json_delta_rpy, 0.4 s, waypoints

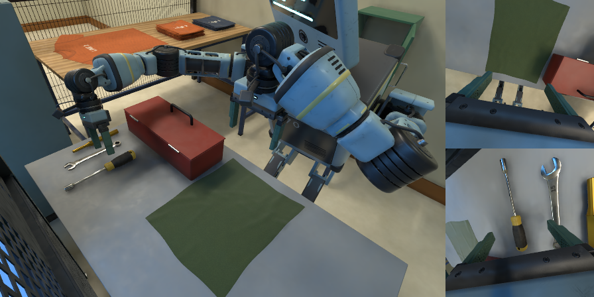R 632 -421 67, 13 39 -91, -5 -92 -40, 110. L 433 -6 252, 1 0 -100, 0 -100 0, 110. Base. Camera 854 234 610, -60 -46 -66, -66 75 7

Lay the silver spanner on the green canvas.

{"right": {"position": {"x": -11.0, "y": -62.1, "z": 31.9}, "rotation": {"roll": -22.5, "pitch": 7.3, "yaw": 0.7}}, "base": {"forward": 0.1, "left": 0.0, "turn_left": 0.0}}
